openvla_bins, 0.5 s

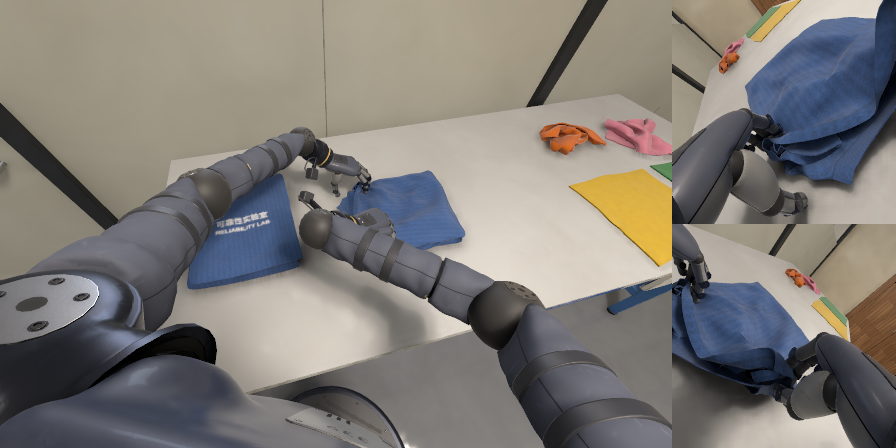R 93 31 670, 24 48 85, 81 -58 10, 2, tips 16 43 122, 22 59 125, 4 60 125, -13 55 122, -28 57 109. L 47 -101 835, 16 60 79, -98 16 8, 68, tips 15 -5 124, 21 -89 126, 4 -89 125, -13 -89 122, -27 -90 109. Base. Head 25 52. Camera 1417, 0 -62 -79

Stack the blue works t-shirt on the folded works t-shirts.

128 128 128 128 128 128 0 128 128 128 128 128 128 128 128 128 128 128 128 128 128 128 131 129 128 129 125 115 122 128 120 128 128 134 128 128 132 128 128 132 128 128 131 128 128 128 128 128 128
